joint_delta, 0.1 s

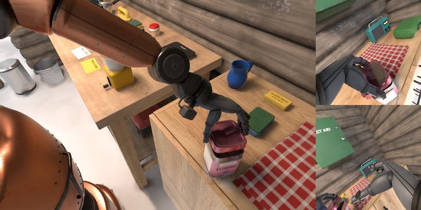R joints 81 30 7 132 111 83 -104, 329 -458 243, 87 48 -10, 49 -86 12, 81, tips 13 -10 103, 18 89 104, 3 90 105, -11 90 102. L joints -43 78 -19 60 42 13 -18, 563 -285 147, -9 -35 -93, -91 40 -6, 80, tips 13 10 103, 17 -83 105, 4 -83 105, -11 -81 102. Torso joints 243. Camera 322 -424 526, 32 61 -73, 83 -55 -10

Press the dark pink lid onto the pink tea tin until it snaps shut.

L495511497489501499507499t499500500i500501501m500499500r501500500
